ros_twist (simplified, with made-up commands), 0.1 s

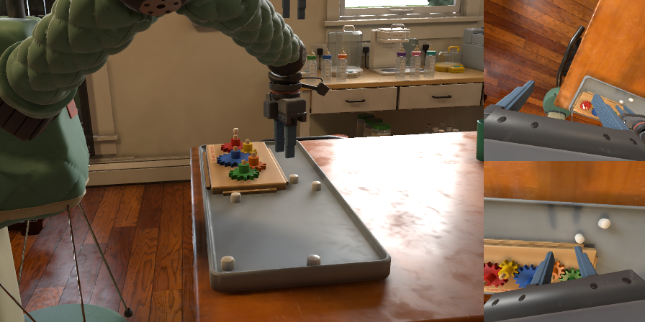R 617 -307 91, -1 0 -100, 12 -99 0, 40. L 786 88 367, 0 0 -100, 0 -100 0, 110. Camera 253 -1308 420, 24 92 -32, 96 -26 -3

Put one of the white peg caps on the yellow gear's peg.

right_twist: {linear: {x: 0.027, y: -0.084, z: -0.072}, angular: {x: 0.06, y: -0.01, z: -0.27}}
right_gripper: {position: 0.040}
left_twist: {linear: {x: 0.000, y: 0.000, z: 0.000}, angular: {x: 0.00, y: 0.00, z: 0.00}}
left_gripper: {position: 0.110}
